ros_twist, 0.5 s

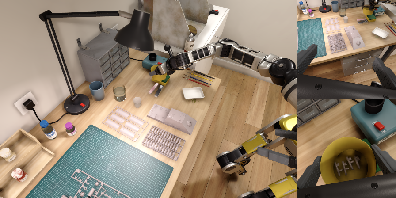R 483 -554 108, 32 -61 -73, -90 -44 -3, 92. L 349 55 321, 43 -75 -50, -90 -38 -21, 110. Camera 764 215 819, -19 -62 -76, -96 28 1

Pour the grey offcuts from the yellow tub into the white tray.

right_twist: {linear: {x: -0.088, y: 0.088, z: -0.005}, angular: {x: 0.63, y: 0.02, z: -0.20}}
right_gripper: {position: 0.088}
left_twist: {linear: {x: 0.000, y: 0.000, z: 0.000}, angular: {x: 0.00, y: 0.00, z: 0.00}}
left_gripper: {position: 0.110}
